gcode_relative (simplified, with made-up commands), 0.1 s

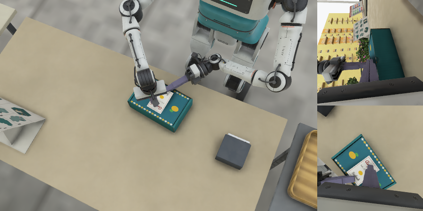R 575 -110 895, 0 7 -100, 67 -74 -5, 0. L 486 -99 879, 82 -55 -14, -16 1 -99, 0. Base. Camera 974 246 2275, -27 -23 -94, -48 87 -7

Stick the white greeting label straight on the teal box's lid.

T1 G91 G1 X-0.6 Y-0.5 Z-8.0
T2 G91 G1 X0.0 Y0.0 Z0.0 A0.0 B0.0 C0.0 S0.0
